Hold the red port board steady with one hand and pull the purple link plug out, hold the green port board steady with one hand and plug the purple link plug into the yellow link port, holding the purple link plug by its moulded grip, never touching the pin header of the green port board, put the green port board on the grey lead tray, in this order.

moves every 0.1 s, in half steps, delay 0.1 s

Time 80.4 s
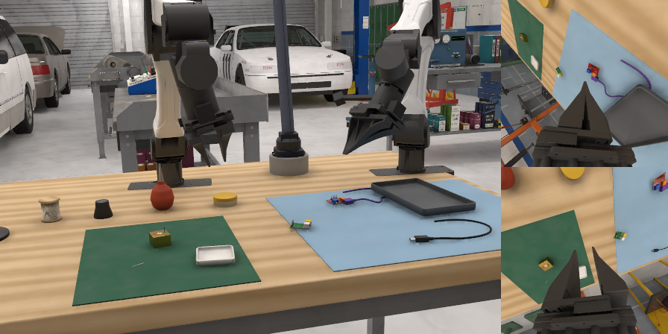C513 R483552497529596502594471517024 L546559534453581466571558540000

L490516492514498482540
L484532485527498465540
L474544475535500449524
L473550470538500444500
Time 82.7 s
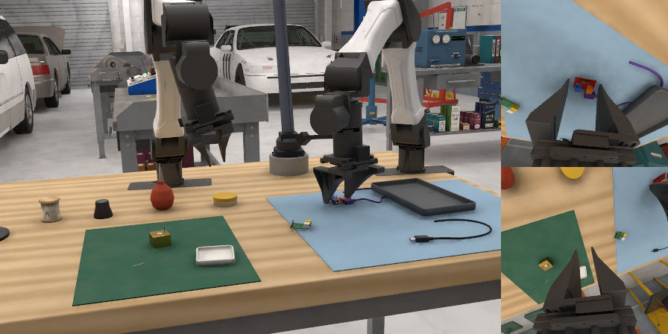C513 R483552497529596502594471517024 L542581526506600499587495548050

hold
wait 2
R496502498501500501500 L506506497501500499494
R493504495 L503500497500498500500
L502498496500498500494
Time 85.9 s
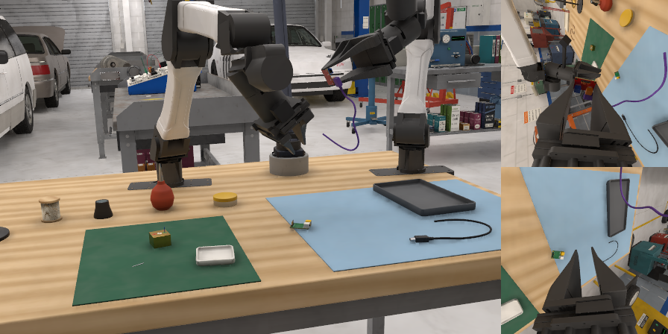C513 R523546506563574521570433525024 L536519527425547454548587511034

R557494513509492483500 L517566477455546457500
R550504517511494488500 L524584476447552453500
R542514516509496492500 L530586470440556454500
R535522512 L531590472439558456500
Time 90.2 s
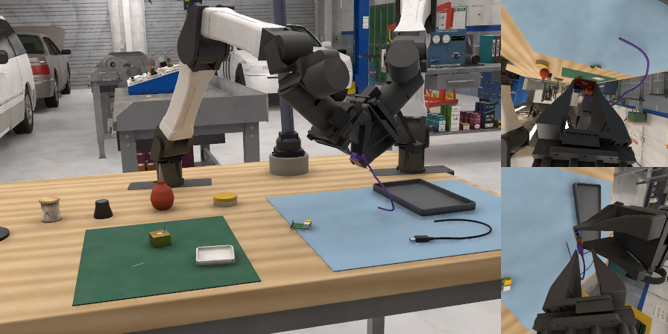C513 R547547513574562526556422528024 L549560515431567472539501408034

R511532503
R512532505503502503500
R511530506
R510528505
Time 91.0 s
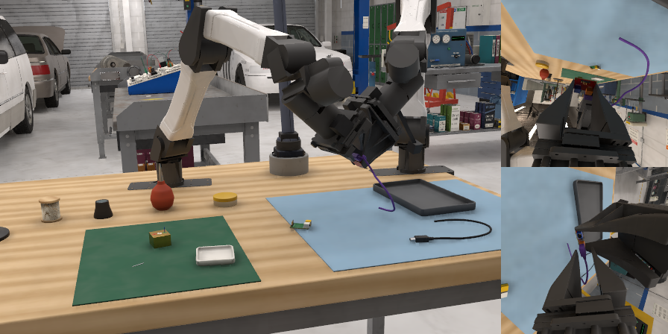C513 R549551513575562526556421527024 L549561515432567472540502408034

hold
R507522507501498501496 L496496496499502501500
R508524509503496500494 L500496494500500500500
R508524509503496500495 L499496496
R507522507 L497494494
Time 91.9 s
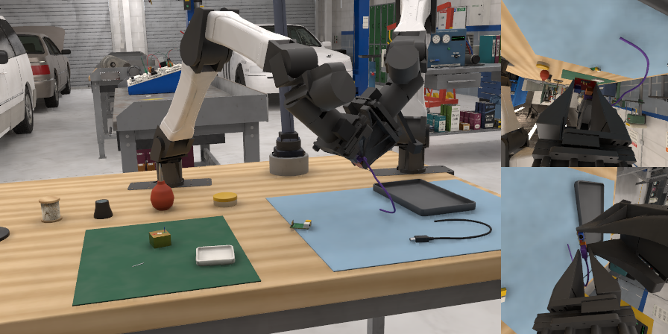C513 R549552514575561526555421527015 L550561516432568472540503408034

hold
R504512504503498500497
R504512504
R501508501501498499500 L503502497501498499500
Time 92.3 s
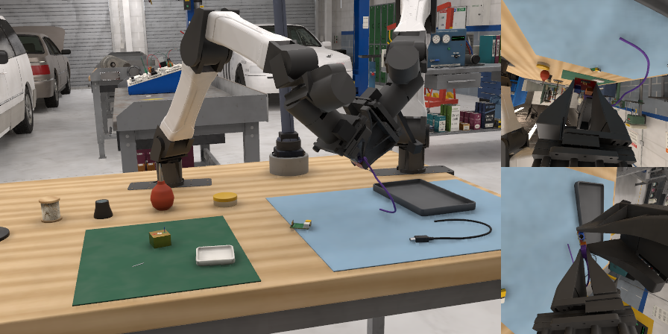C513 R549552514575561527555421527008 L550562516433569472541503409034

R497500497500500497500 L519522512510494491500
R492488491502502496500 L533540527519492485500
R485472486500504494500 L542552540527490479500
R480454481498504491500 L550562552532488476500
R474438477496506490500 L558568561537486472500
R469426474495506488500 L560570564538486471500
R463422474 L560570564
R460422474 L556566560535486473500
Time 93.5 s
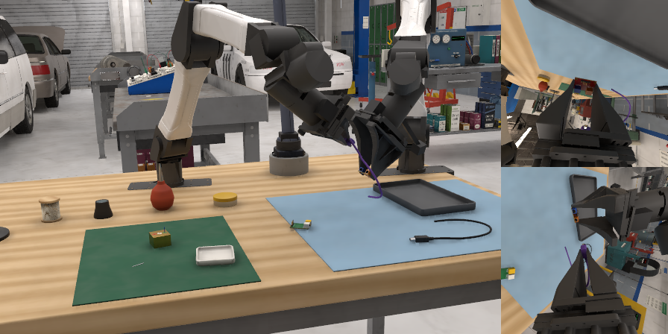C513 R542543509578559523553420527008 L555568522440577478545510411034

R500500508501496501500 L464450457475508517500
R501502504 L466452463477508516500
R503502503500496500500 L479462473
hold
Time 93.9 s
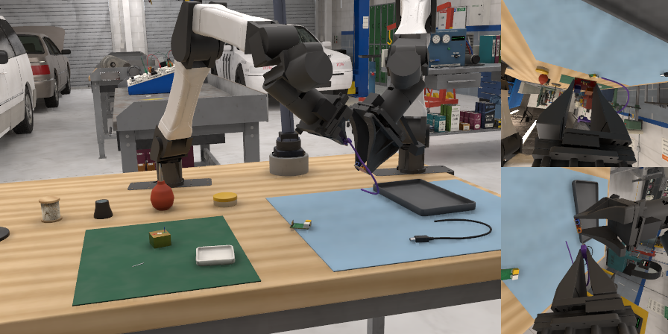C513 R542543510577560524554420527008 L551563517434570473542504409034

L488478489491504505500
R504502502
hold
hold
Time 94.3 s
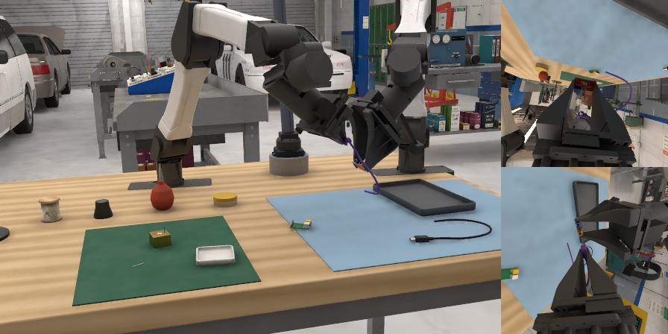C513 R541543510576560525553420528008 L550562516433569473541504409034

hold
hold
hold
hold
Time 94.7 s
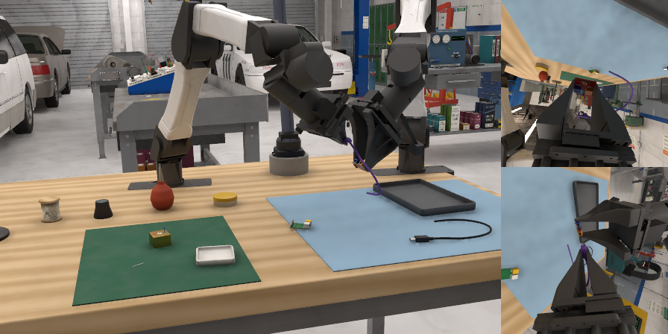C513 R541543510576560525553420528008 L550562516433569473541504409034

hold
hold
R478490506498512504500 L492496500514484498500
R453478513498526507500 L490510507536466492500
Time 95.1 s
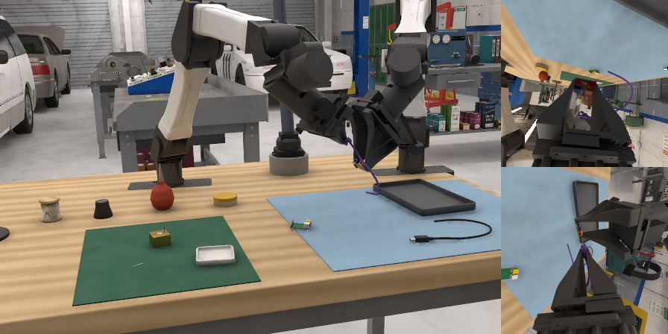C513 R541543510576560524554420528008 L550562516433569473541504409034

R427474536498546513500 L485518511555448486500
R417472551498562513500 L484524512563438483500
R419478565500574508500 L482524516563430481500
R423492573501580501500 L482524516561426478500
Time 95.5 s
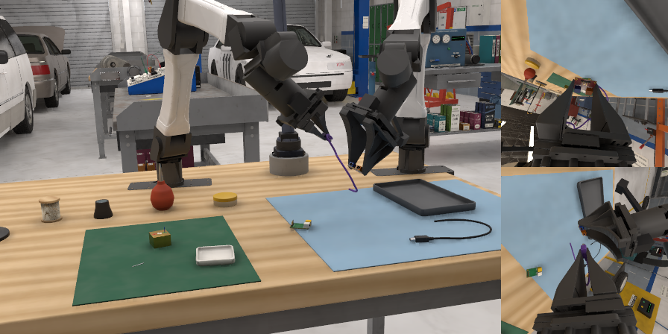C513 R529539519575566500566425508008 L548566518449583479571527435034

R423502570504582496500 L482522516557422473500
R429508564505576490500 L481520515551420470500
R445508547503558489500 L482520516543418467500
R462506532502542490500 L481520517537416464500
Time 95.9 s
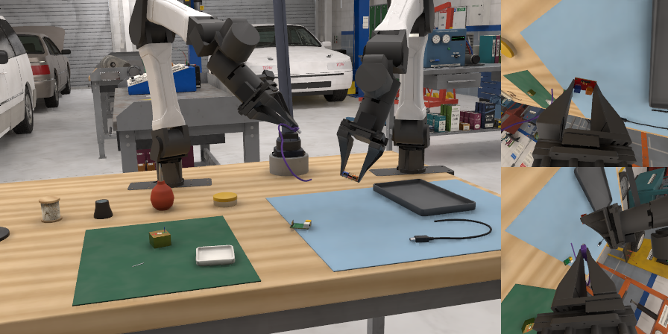C513 R518538529571564471561423480008 L546569521468594487593528478034

R479504516502524493500 L481522517529416460500
L481524517523418460500
L484530515516430464500
L487538512510444469500
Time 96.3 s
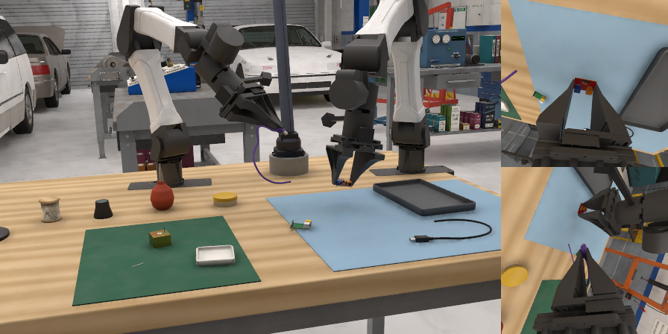C513 R514539532568563463555422470008 L543573524495600495595506529034

L492546510505464479500
L495548507
L500540506503492494500
L503532506
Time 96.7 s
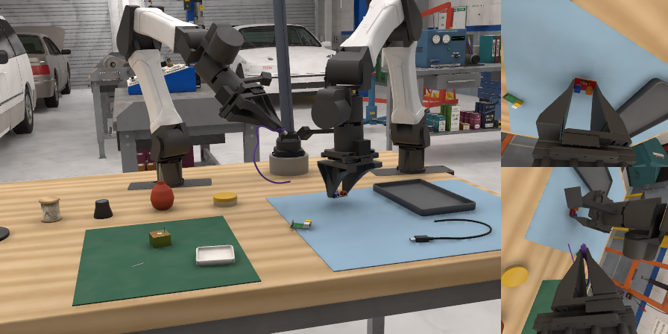C513 R514539532568563463555422470008 L541579525506600498588496548034

hold
hold
hold
L503512503500500497513
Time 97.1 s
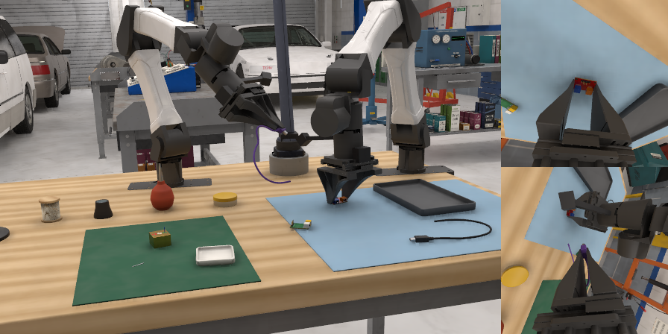C513 R514539532568563463555422470008 L541581526506600499587495548034

hold
hold
hold
L496506498
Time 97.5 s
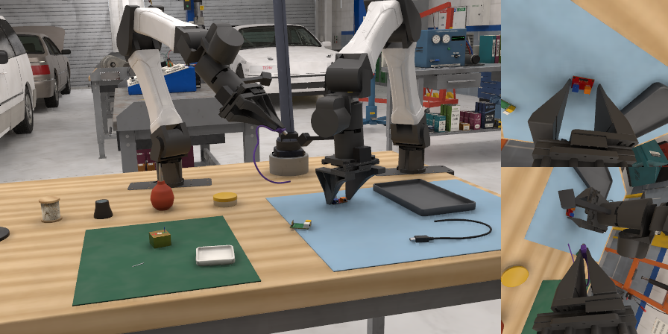C513 R514539532568563463555422470008 L542581526508600499588494548047

L495482494500500503500
L493454490498504507500
L487444482500516508500
L484448474501530510500
L482462462504550513500
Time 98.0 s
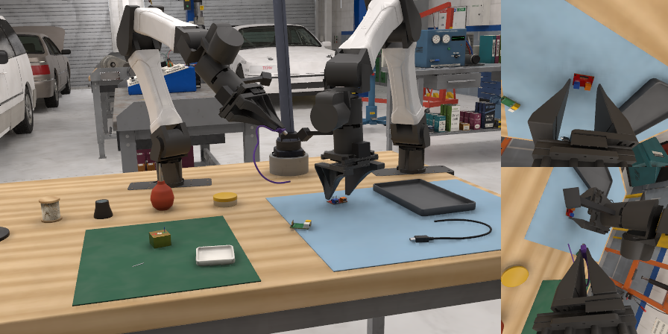C513 R514539532568563463555422470008 L541574524505600500591496541047

L480480456505566514493
L478496455506580516500
L474502456505586517500
L468504456502590517500
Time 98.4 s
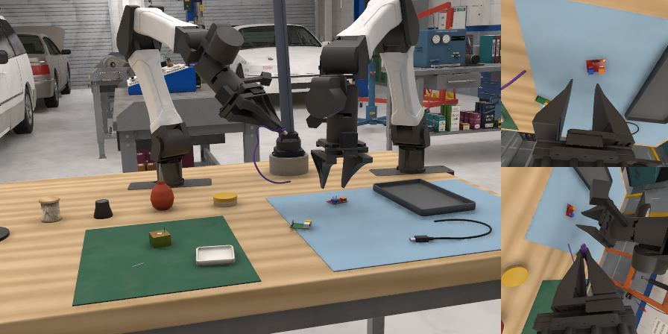C513 R514539532568563463555422470008 L538571518497600501600503505040

L464504454499592520500
L466504450496592520500
L466504450495594521500
L466504453493594522500
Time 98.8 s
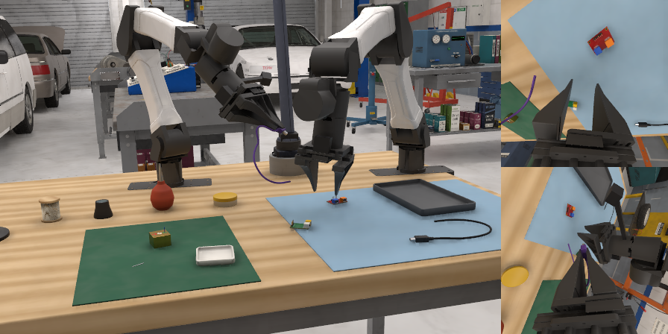C513 R514539532568563463555422470008 L532571510487599504587513453040

L467508454490592522500
L466508453489590524500
L467508452486590523500
L469504450485588525500
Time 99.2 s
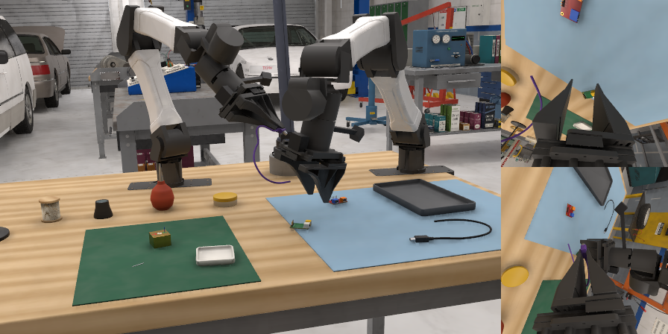C513 R514539532568563463555422470008 L527572501477597507548518414040

L471504450482584525500
L471504453482580525500
L474504456482572522500
L481504464486556518500
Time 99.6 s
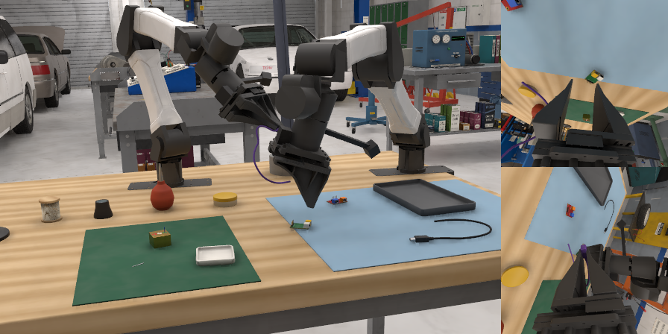C513 R514539532568563463555422470008 L523572493468594511499511401040

L486502472488540514500
L492500483492522510500
L495500488
L499506493500504503500
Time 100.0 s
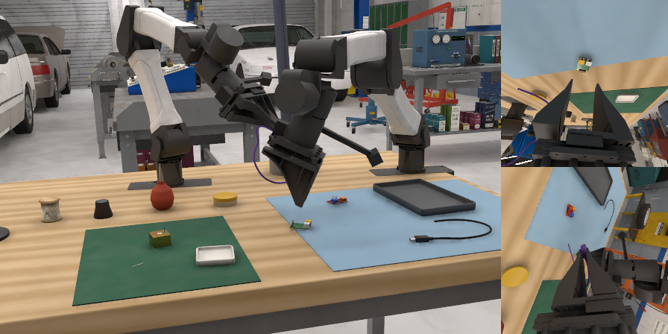C513 R514539532568563463555422470008 L520571489464593512476503403040

hold
hold
hold
hold
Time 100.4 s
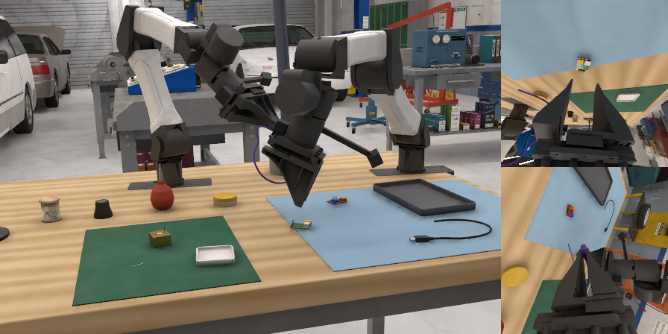C513 R514539532568563463555422470008 L520569488463592510475501403040

L503522503504500502500
L504530504506502503500
L505536506
L504532504503502506500
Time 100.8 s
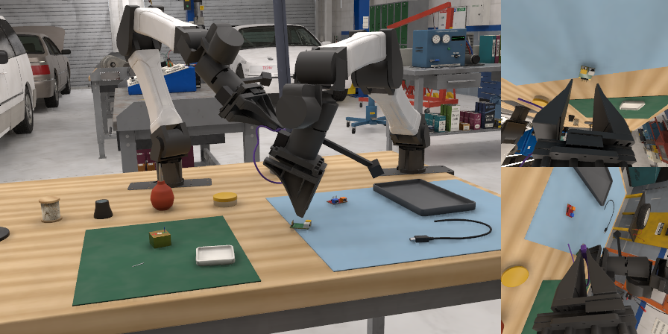C513 R514539532568563463555422470008 L520576489463592513475504403040

L503528503
L503520503
L505524509
L508530509
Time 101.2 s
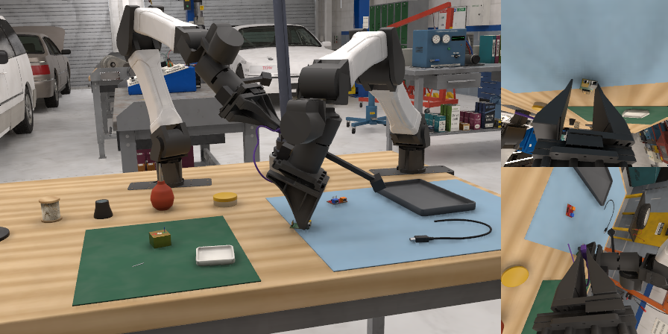C513 R514539532568563463555422470008 L520578489461591512474502403040

hold
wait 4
L485500486496502504500
L478500485494504505496
L479502486494504505500
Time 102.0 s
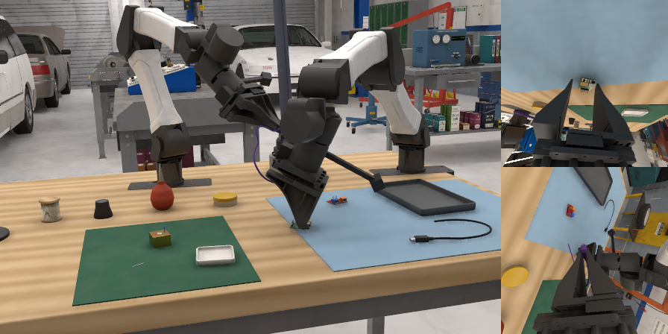C513 R514540532568563463555422470008 L520580490462591513474503404036

L483506493496504504500
L485508498
hold
L490508501
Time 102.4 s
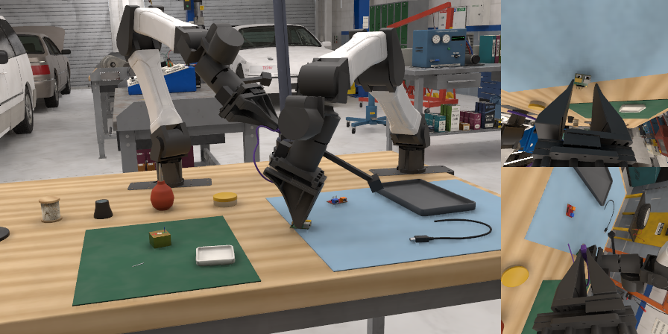C513 R514540532568563463555422470008 L518579489461591512473501404036

L492508500499502501495
hold
hold
hold
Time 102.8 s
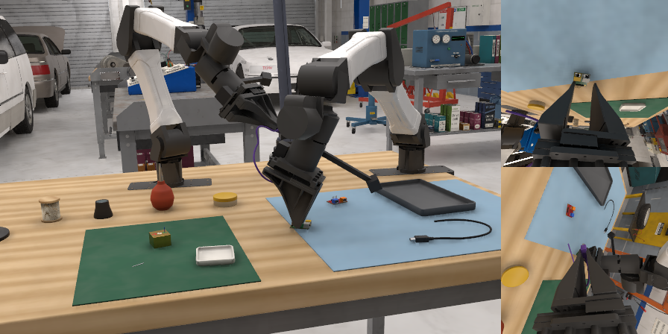C513 R514540532568563463555422470008 L518579489460591511473500404031

L496508504503502500494
hold
L496508504501502501494
hold
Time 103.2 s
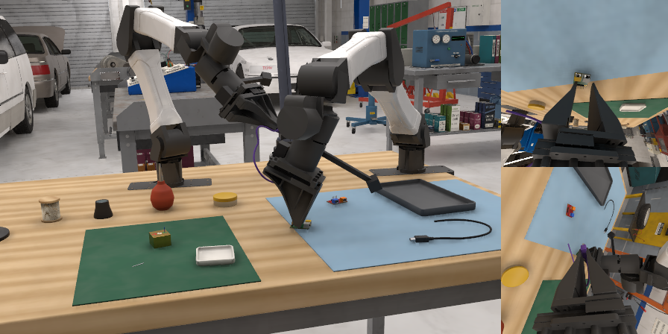C513 R514540532568563463555422470008 L518579489460591511473500404019

L494508503500502500494
hold
L498508504503502500495
hold
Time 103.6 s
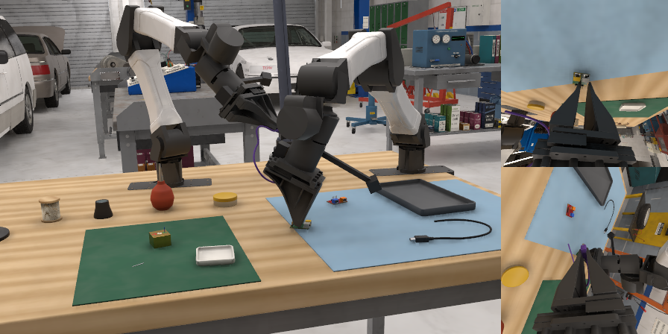C513 R514540532568563463555422470008 L518579488460591511473500404006

L496506504501502499497
hold
hold
L497508503
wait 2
L497508503501502499540
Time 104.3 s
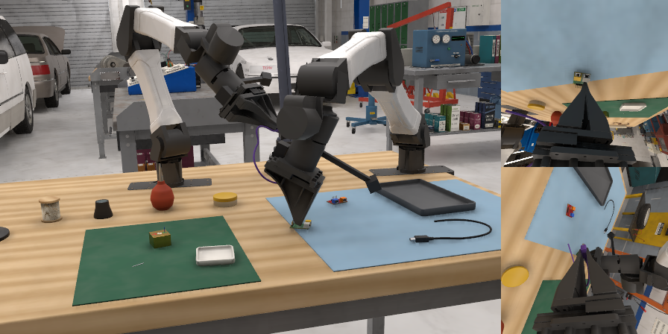C513 R514540532568563463555422470008 L518579489460591511473500404000

L497508503500502500540
L497508503500502500540
L497508503501502499524
L498508504
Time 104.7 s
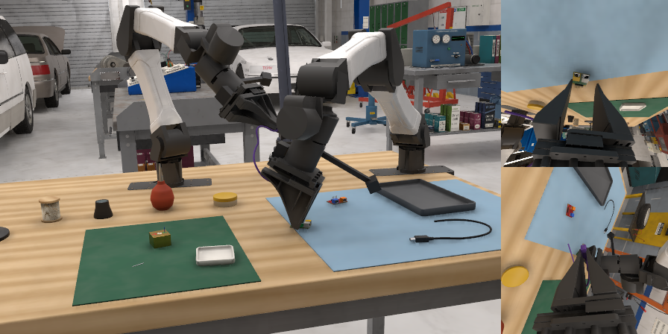C513 R514540532568563463555422470008 L517579489460591511473500404046

hold
L498508504
L502512509504502499500
L504514513506502497500
L505518517507502496500
L508518517509500495500
L508518517
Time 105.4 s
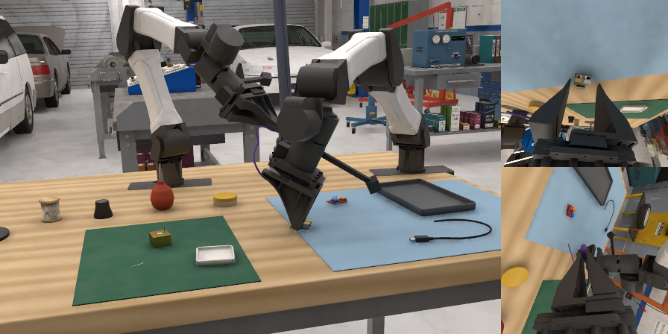C513 R514540532568563463556422470008 L518580490461591513473502404046

hold
hold
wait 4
L504514513506502497494
hold
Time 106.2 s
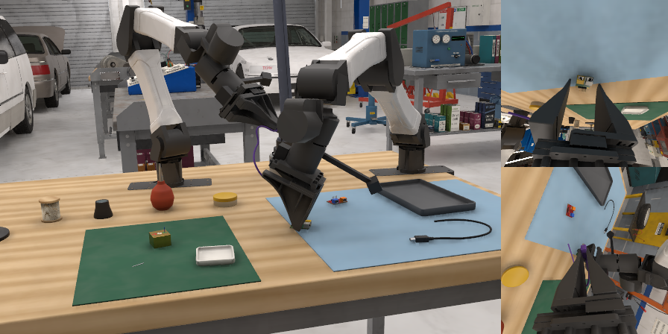C513 R514540532568563463556422470008 L519580490461591513473502404042

L504514510506502497494
hold
L501514510503502497494
hold
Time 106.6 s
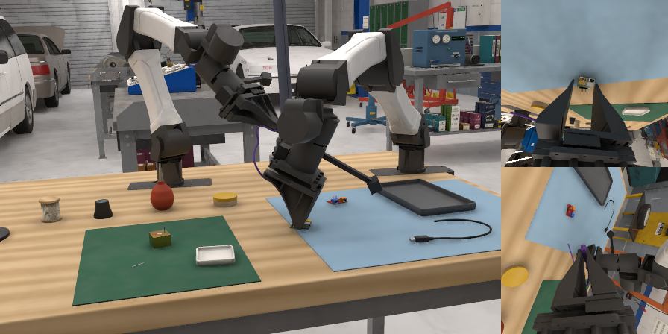C513 R514540532568563463556422470008 L519580491462591514473503404030

L501514507503500497494
hold
L501514504503500497494
hold
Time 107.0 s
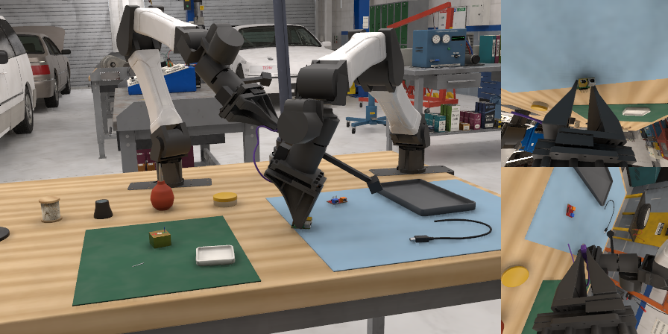C513 R514540532568563463556422470008 L519580491462591514473504404023

L500514506501502499494
hold
L501514504
hold
hold
L500514506503502497510
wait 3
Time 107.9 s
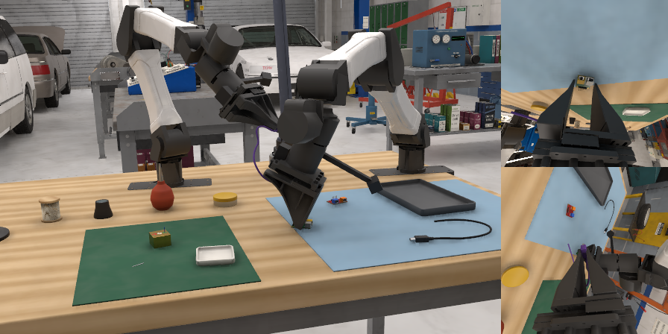C513 R514540532568563463556422470008 L519580491462591514473503404033

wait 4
L501516507
L502516509503500497496
L502518509
hold
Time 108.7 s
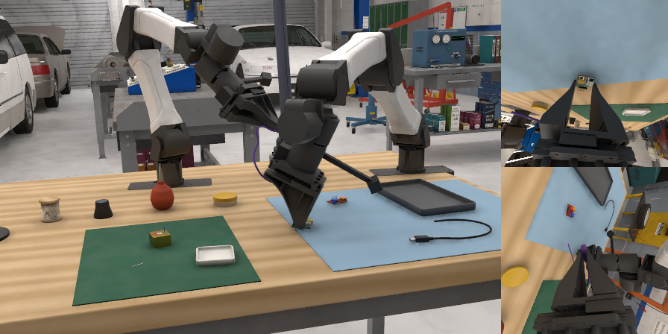C513 R514540532568563463556422470008 L519580491462591514473503404029

hold
L503518506504502496497
hold
L501518507503502497494
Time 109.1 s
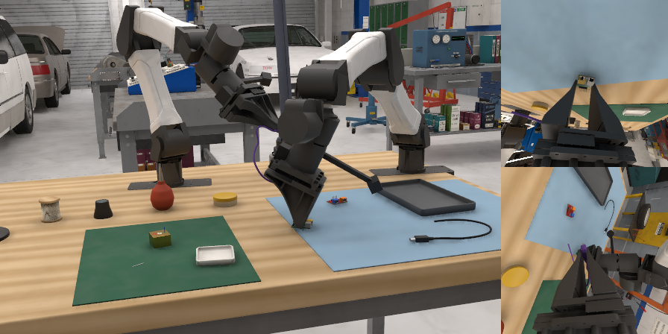C513 R514540532568563463556422470008 L519580491462591514473504404026

hold
L503518506503500497494
hold
L501518507503500497494
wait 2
L506496503504494496500
R501498499499500499500 L507474502506484495500
R510500493 L511460506512468492500
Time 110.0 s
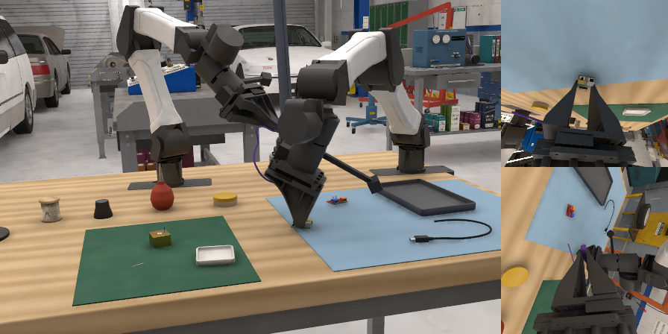C513 R514540532568563463556422470008 L520580491462591515475505403024

R520500490 L514458509518452490500
R526502484 L519458518523434487500
R528502483 L523460522528420486500
R529498482497502500500 L527472530532410482500
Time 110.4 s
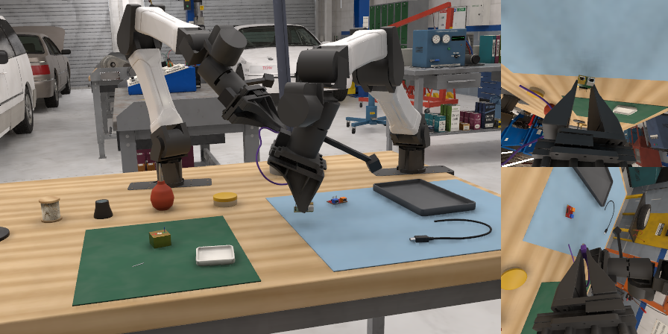C513 R516541531568564464556423470008 L521572494463592514504517401024

R531496480 L528478534534408480500
R531496480497502497500 L527476533534408480500
R531498480 L524470532531406483500
R528498483 L524468530531406483500
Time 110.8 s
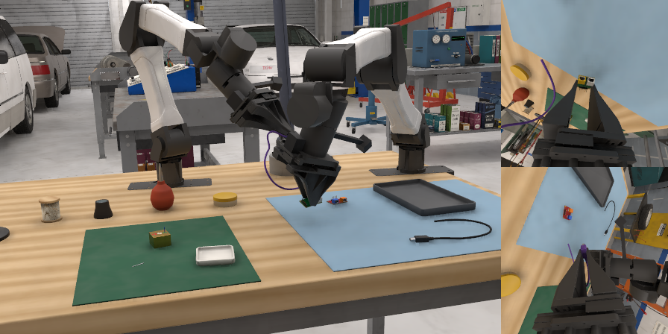C513 R520543529568564464556423470008 L525571500466593515556532423024

R526500484 L525472534532406482500
R520508490499502499500 L528476534531404480500
R516514491500502500500 L527476535531404480500
R513514494 L527476535531404480500
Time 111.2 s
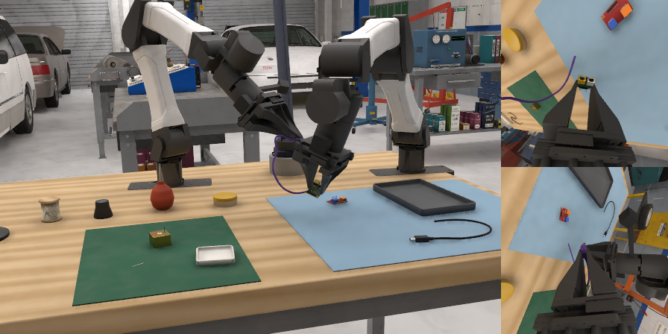C513 R523544527568564464556423469008 L529567506469594515590534472024

R512514492 L525476534529404482500
R512516495 L525476534528406480500
R512518495 L525476534528406480500
R510520496 L525476534528406480500
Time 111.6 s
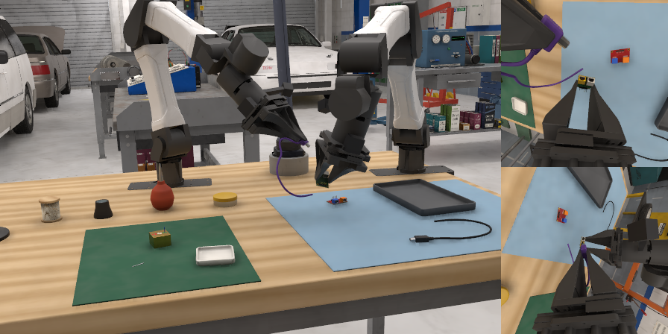C513 R525546526568563463556423469008 L533564512471594515592523530024

R510518496 L527476533528406480500
R510518496 L525478531525410480500
R509516498 L523480528522418483500
R506514497 L519484524516436485500
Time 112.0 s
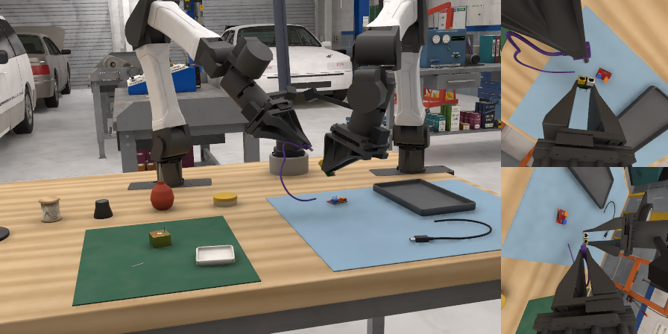C513 R527548525568564463556423469008 L536561518474595517564505576024

R504510499 L516490518512456489500
L512494511507474493500
hold
L507496505
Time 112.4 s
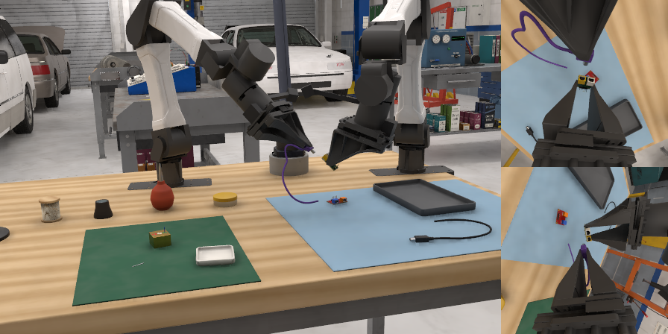C513 R527548525568564463556423469008 L538560521474595518544495590024

hold
R503508497
hold
hold
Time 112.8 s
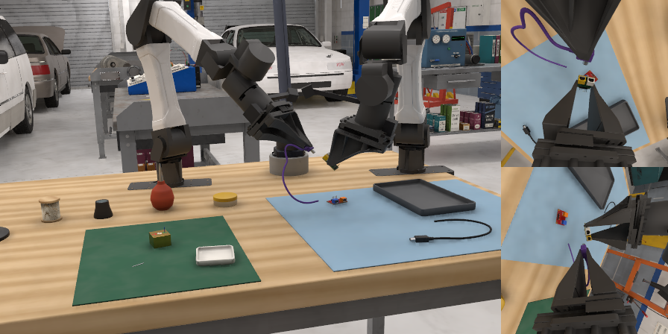C513 R527548525568564463556423469008 L538560521474595518543495590024

hold
R507498493503498500500
R515492489
R526486490503494497500
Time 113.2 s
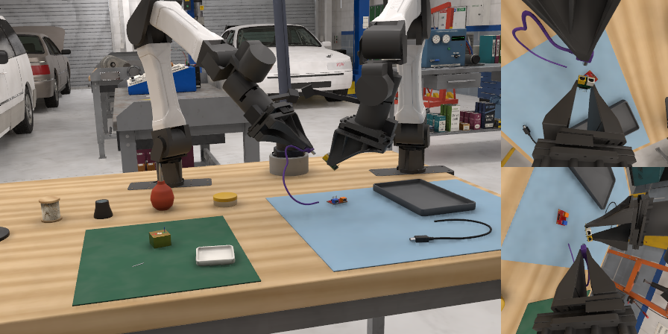C513 R529549525567565465557424468008 L538560521474595518543495590024

R529484490
R525488491
R519494494497498497500
R514498495
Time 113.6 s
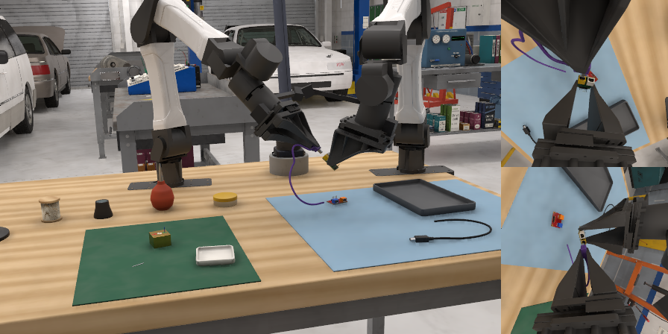C513 R531548523568564466557423469008 L538560521474595518543495590024

R513496494497500497500
hold
hold
hold
